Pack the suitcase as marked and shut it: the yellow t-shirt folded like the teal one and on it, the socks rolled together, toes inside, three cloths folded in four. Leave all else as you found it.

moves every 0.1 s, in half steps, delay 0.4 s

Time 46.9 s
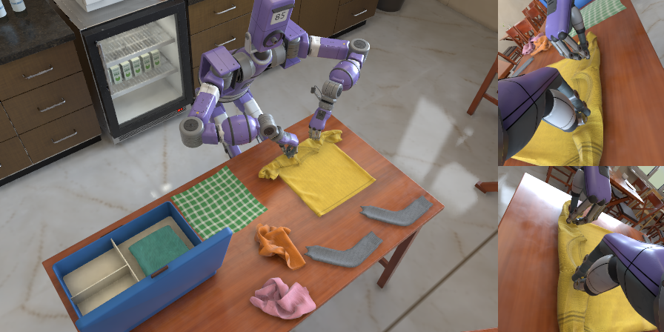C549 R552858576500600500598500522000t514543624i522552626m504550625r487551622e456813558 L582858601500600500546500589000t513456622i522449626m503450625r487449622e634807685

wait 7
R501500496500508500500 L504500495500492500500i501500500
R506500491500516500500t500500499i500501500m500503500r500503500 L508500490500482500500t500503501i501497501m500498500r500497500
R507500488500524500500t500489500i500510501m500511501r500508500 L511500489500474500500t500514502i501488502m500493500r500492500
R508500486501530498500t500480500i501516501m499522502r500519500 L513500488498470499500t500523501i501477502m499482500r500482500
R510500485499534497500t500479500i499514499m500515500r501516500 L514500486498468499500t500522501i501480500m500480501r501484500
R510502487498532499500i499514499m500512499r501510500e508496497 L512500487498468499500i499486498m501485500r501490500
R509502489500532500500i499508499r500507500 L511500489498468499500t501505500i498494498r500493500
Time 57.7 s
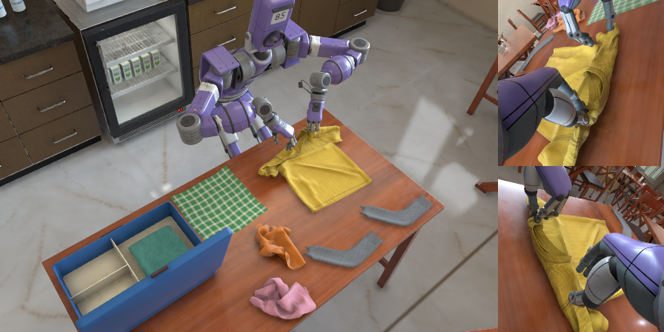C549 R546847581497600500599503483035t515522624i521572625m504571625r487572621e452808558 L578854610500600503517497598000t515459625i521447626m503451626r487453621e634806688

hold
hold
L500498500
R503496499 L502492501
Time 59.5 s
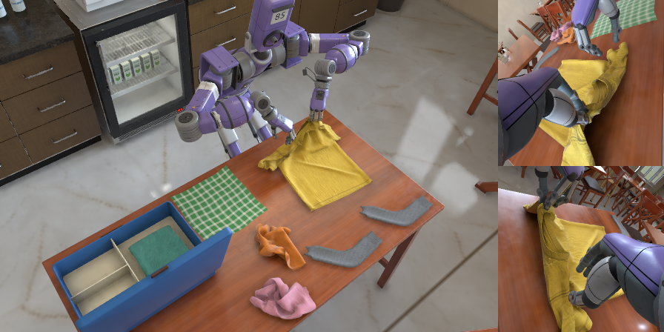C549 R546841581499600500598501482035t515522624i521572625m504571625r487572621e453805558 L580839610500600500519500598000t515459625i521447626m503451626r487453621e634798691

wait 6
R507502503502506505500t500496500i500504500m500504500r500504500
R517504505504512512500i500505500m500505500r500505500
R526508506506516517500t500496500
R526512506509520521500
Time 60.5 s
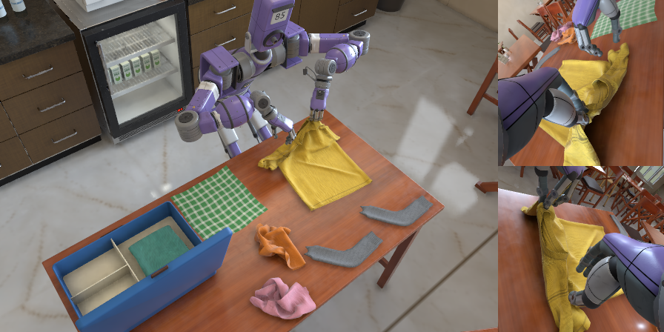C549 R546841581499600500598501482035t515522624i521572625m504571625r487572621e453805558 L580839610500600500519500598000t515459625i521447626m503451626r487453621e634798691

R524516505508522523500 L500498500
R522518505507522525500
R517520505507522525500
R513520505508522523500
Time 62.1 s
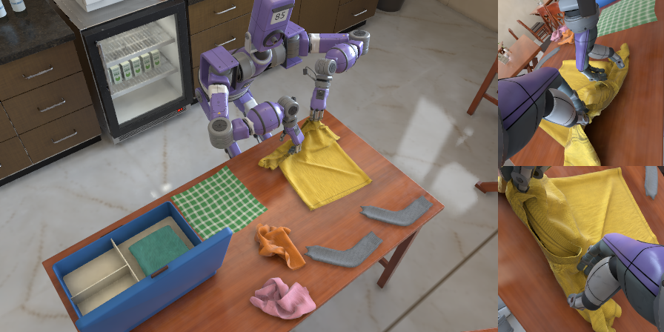C549 R553856586465591521579541454044t515518624i521576625m504576625r487577622e483809554 L580839610500600500519500598000t515459625i521447626m503451626r487453621e634798691

R506500491496502494500e496494500
R508502486495502491500e492494499
R512502481493504491500
R510502485495504491500
R509500489497504492500
R505502493497502497500
hold
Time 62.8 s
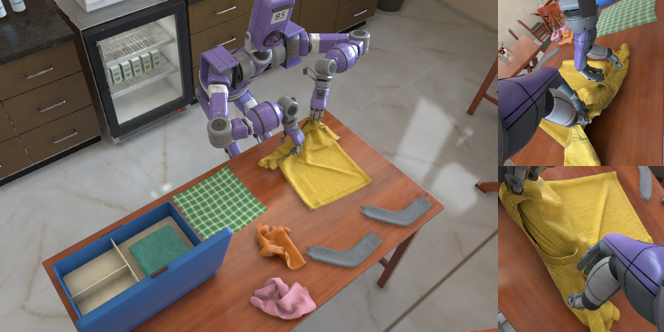C549 R555857584469593519580536452044t515518624i521576625m504576625r487577622e482808553 L580839610500600500519500598000t515459625i521447626m503451626r487453621e634798691

hold
hold
hold
hold
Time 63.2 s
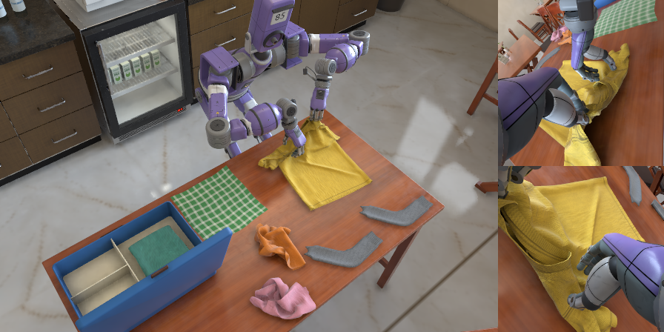C549 R557857582473595517580531449044t515518624i521576625m504576625r487577622e481809553 L580838610500600500519500598000t515459625i521447626m503451626r487453621e634798691

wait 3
R496500505t500502500i500499500m500499500r500498500
R491502511t500505500i500496500m500496500r500495500
R489502517
R488502519t500504500i500496500m500496500r500495500
R490502515t500503500i500496500m500496500r500495500
R492502510t500503500i500496500m500496500r500495500
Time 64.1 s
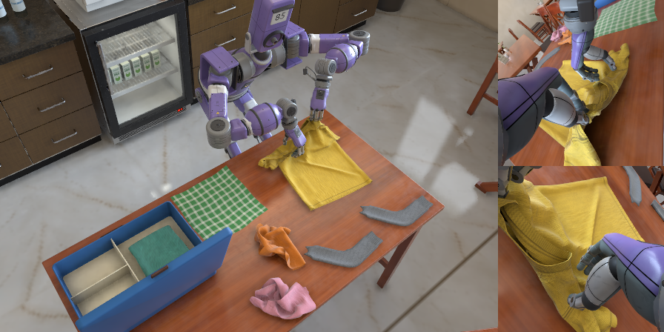C549 R556857583473595517580531449043t515518624i521576625m504576625r487576622e481809553 L580839610500600500519500598000t515459625i521447626m503451626r487453621e634798691

R496500505t500503500i500496500m500496500r500495500
Rt500503500i500496500m500496500r500495500
Rt500504500i500496500m500496500r500495500
R500500500i500496500m500496500r500495500
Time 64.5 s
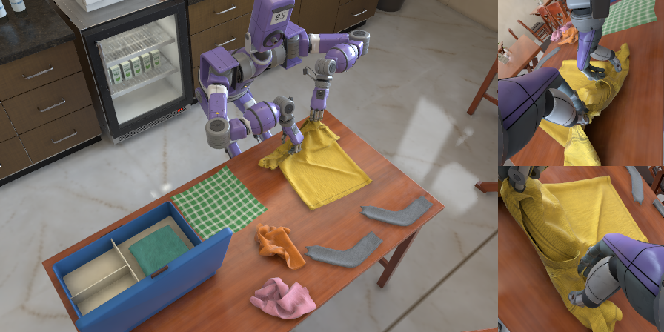C549 R554857586473595516580531449033t515523624i521571625m504571625r487569622e481809553 L580838610500600500519500598000t515459625i521447626m503451626r487453621e634798691

Rt500504500i500496500m500496500r500495500
Rt500504500i500496500m500496500r500495500
Rt500504500i500496500m500496500r500495500
Rt500504500i500496500m500496500r500495500
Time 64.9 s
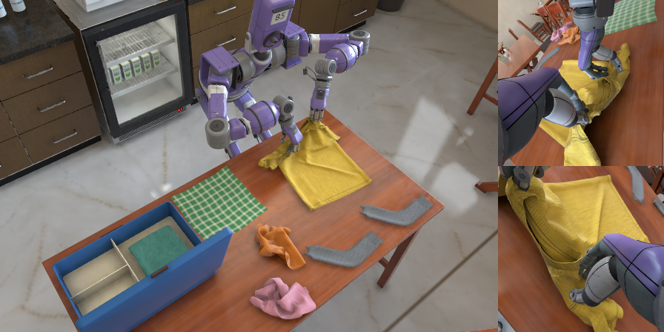C549 R554857587473595517580531449024t515527624i521566625m504566625r487563622e481809553 L580838610500600500519500598000t515459625i521447626m503451626r487453621e634798691

Rt500504500i500496500m500496500r500495500
Rt500504500i500496500m500495500r500495500
Rt499504500i500496500m500495500r500495500
Rt499504500i500495500m500495500r500494500
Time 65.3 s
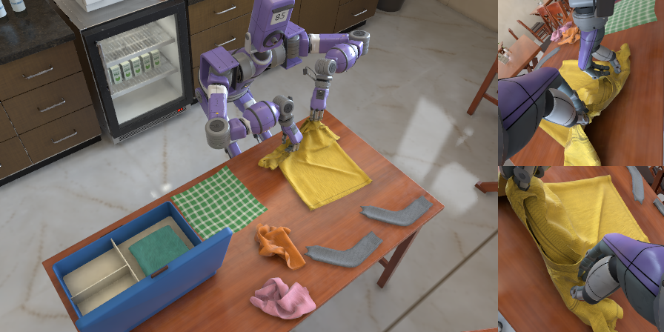C549 R554857587473595517580531449015t515531624i521561625m504561625r487557622e481809553 L580838610500600500519500598000t515459625i521447626m503451626r487453621e634798691

Rt500504500i500495500m500495500
Rt500504500i500495500m500495500
Rt500505500i500495500m500495500
Rt500505500i500494499m500495500
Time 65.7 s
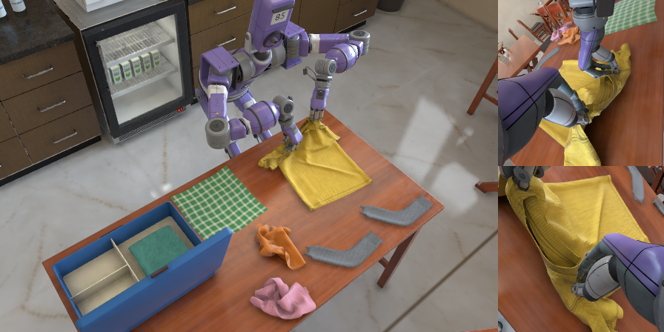C549 R554857587473595517580531449006t515535624i521557625m504556625r487552622e480809553 L580838610500600500519500598000t515459625i521447626m503451626r487453621e634798691

Rt500506500i500494498
Rt500508499
Rt501510497i499493498m500498499
Rt503522491i498486495m500494497
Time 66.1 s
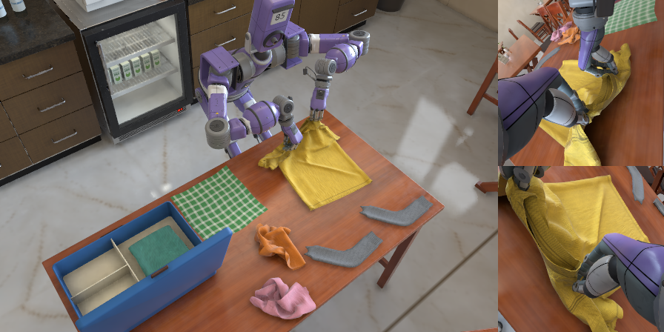C549 R554857587473595517580531449000t515539625i521553626m504550625r487547622e480809553 L580838610500600500519500598000t515459625i521447626m503451626r487453621e634798691

R499494497499500497500t505533483i497479490m501491494 L501500498500498500500
R496480494498498495500t505535481i497477489m501490494 L502498494499492502500
R492466488497496492500t505534482 L504496491497488501500
R492454482494494489500 L508492486498484499500
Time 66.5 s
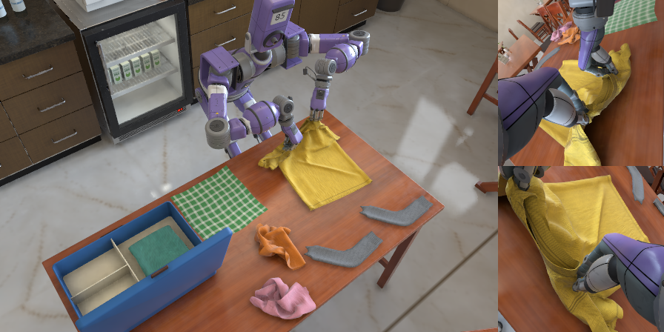C549 R554857587473595517580531449000t514540626i522552626m504548626r487547622e480809553 L580838610500600500519500598000t515459625i521447626m503451626r487453621e634798691

R494448478492494488500 L509490482498482499500
R496448477492494488500m499492495 L510488480496480500500
R500452478493496486500e473474504 L515486480496482500500
R506454481493496486500e475476503 L517484479494482500500
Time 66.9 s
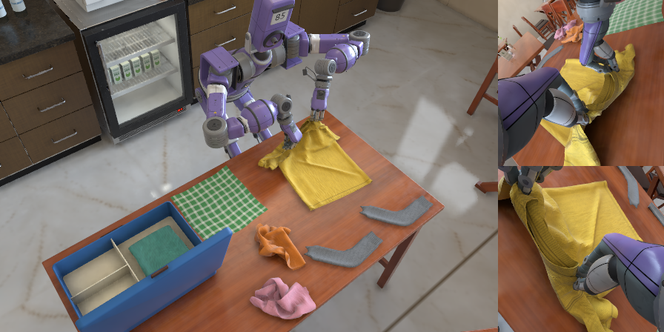C549 R553852585478596514582526450000t515541625i522551626m506546625r487547622e476807553 L581838608500600499512501599000t515459625i521447626m503451626r487453621e634798689

R511454479492498484500 L518482477492482499500
R514456476490502481500 L518482477490484498500
R515458474489502480500t505533483 L519478473490486498500
R518458471489502480500 L523472470488486497500
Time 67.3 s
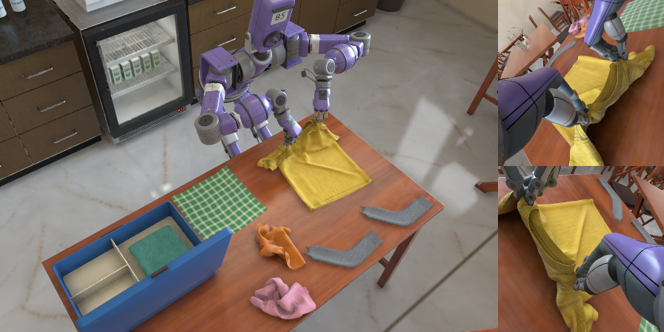C549 R553841579487599507586515452000t514542625i522552626m505546624r487547622e470801554 L584835603500600496498504600000t515459625i521447626m503451626r487453621e634796686

R522460468489502480500 L525470469488484497500
R522462466489502480500 L525468469488484497500
R522468468489502480500 L524470469490486498500e498484488
R519476475491502485500 L519476475492490499500
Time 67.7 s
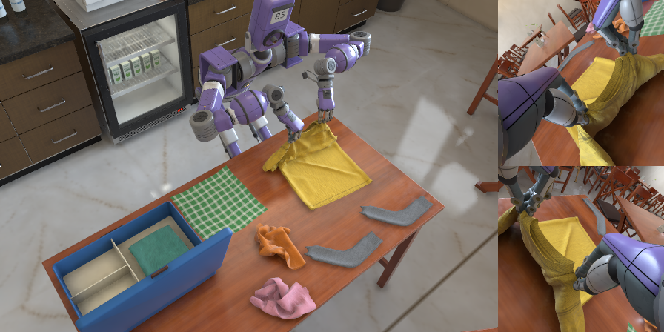C549 R556832574501600499587499451000t514542625i522552626m505546624r487547622e467800554 L588831598502599489486511598000t515459625i521447626m503451626r487453621e633795684

R514484482495502491500 L513484484494494498500
L505492493
R501500498499500497500
hold
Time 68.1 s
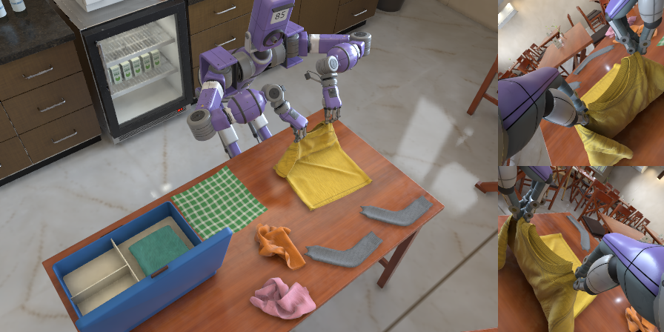C549 R562824566515598491585483451000t514542625i522552626m505546624r487547622e465800555 L594824591505598482476519595000t515459625i521447626m503451625r487453621e633792681

hold
hold
hold
hold
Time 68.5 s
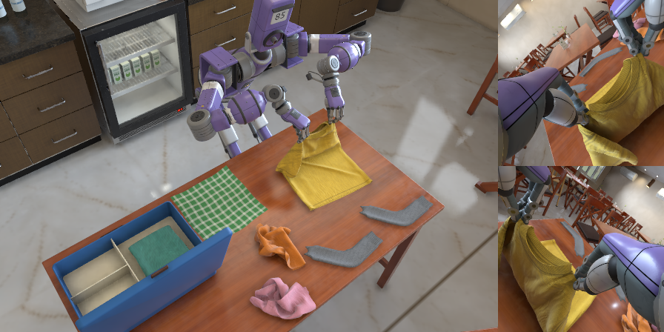C549 R563822565518598489584479451000t514542625i522552626m505546624r487547622e465800555 L595822589506598480474521594000t515459625i521447626m503451625r487453621e633792681

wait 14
R508488490499500497500 L508488490496500500500
R515474478496500494500 L517474479494498500500
R524462469495502491500 L525462469490498498500
R526454463494502489500e509484499 L528454464489500496500
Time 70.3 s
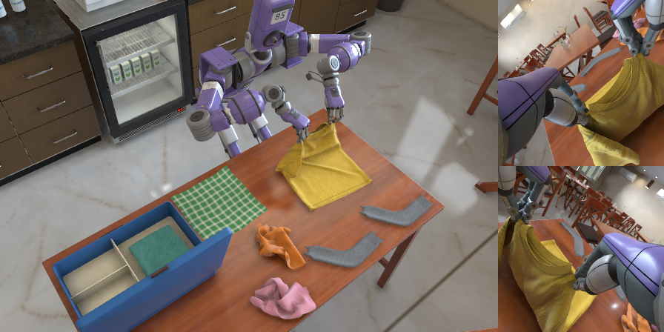C549 R563822565518598489584479451000t514542625i522552626m505546624r487547622e465800555 L595822589506598480474521594000t515459625i521447626m503451625r487453621e633792681

R528452462494502489500 L528452462487498495500
R527452459492502488500 L529450460486498497500
R527452459492500488500 L531452461486498497500
R529452460494500489500 L530452463486498497500
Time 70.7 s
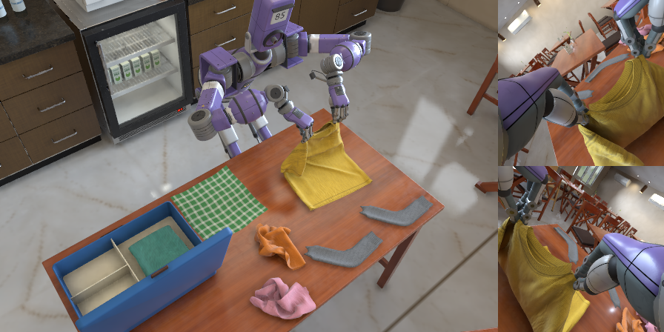C549 R567816559522597487583474450000t514542625i522552626m505546624r487547622e467799554 L599816584507596475474526593000t515459625i521447626m503451625r487453621e633791680

R529450460492502488500 L529450460486498497500e494484487
R527452459492502488500 L529452460487498495500
R527452459492502488500e515488500 L528452462487498495500
R527452461492502488500e517486500 L528452462486500497500
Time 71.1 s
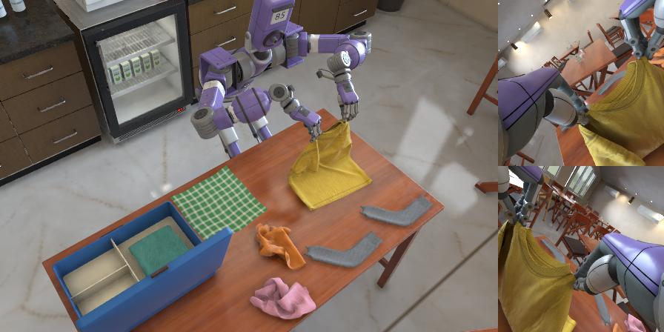C549 R574804549531593481580463452000t514542625i522552626m505546624r487547622e471796554 L606804574510593464473537589000t515459625i521447626m503451625r487453621e632789676

R527450459492502488500e523484501 L530450463486500497500
R529452460494502487500 L528452462486498497500
R527450461493500486500 L528450462485498494500
R524448462492500488500 L528448464485500494500
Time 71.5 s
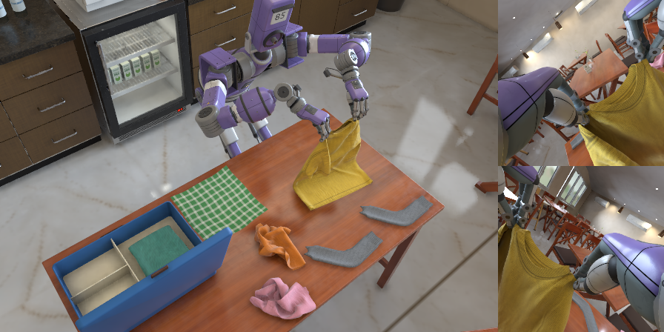C549 R581793540539589475575454453000t514542625i522552626m505546624r487547622e475793554 L613793565513589456474546585000t515459625i521447626m503451626r487453621e630786672

R525446460492500488500 L528444464486500497500
R526446463492500488500 L526446463486500497500
R525446460492500488500 L527448461485500494500
R525448460492500488500 L528448462485500494500
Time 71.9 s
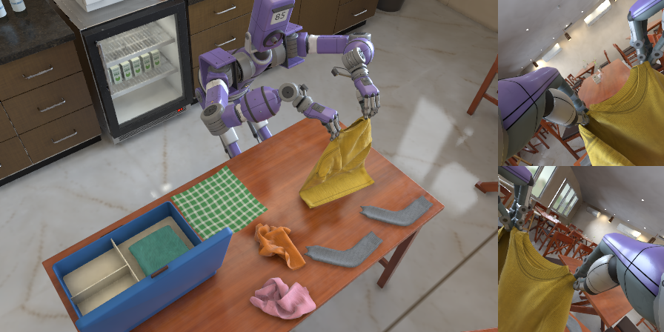C549 R587782531546584471571445455000t514542625i522552626m505546624r487547622e481791554 L619782556517583447475555580000t515459625i521447626m503451626r487453621e628784667

R527452459493502486500 L528450462486500497500e483486472
R530456458493502486500 L529456460486498497500e482486471
R531462456492500488500 L531462456487498495500e479492466
R531466454492500488500 L534466453487500495500e476494462
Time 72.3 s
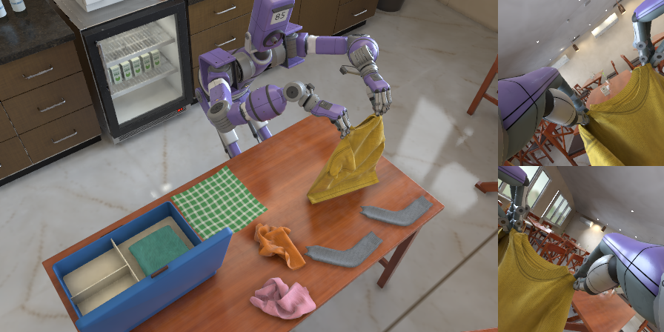C549 R593770522553578466566437459000t514542625i522552626m505546624r487547622e488788555 L625770548519577439477564574000t515459625i521447626m503451626r487453621e625782661

R533472451492500488500 L535472451486500497500e473494459
R534476449492500488500 L535476450486500497500
R528484457493502491500 L530484458489500496500
R521490470496502494500 L523490470493498497500
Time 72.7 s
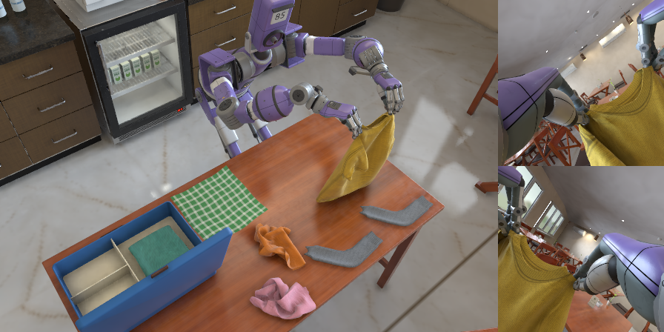C549 R600761513560571462560429462000t514542625i522552626m505546624r487547622e496785557 L632761538521571433479571568000t515459625i521447626m503451626r487453621e620779653

R513494484497500497500 L513494484
L504496495
L500498500498500499500
hold
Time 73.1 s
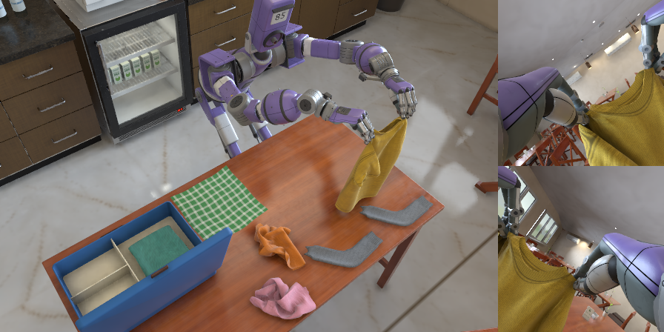C549 R606757503564565459555424465000t514542625i522552626m505546624r487547622e506783561 L639757529523565428481576562000t515459625i521447626m503451626r487453621e614778644

hold
hold
hold
hold
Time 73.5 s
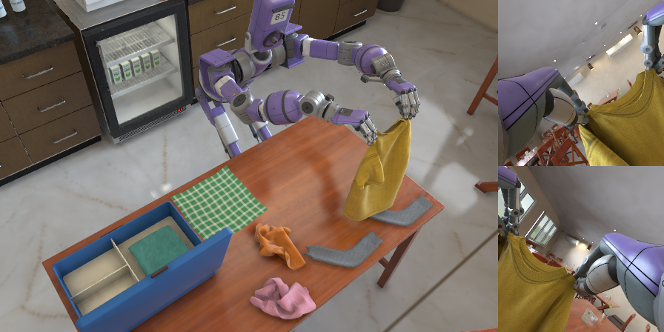C549 R607757503564565459555424466000t514542625i522552626m505546624r487547622e507783561 L639756528523564427481577561000t515459625i521447626m503451626r487453621e613778643

hold
hold
R498508499500498500500 L499510502502502501500
R497518501502496501500 L499520502502504501500
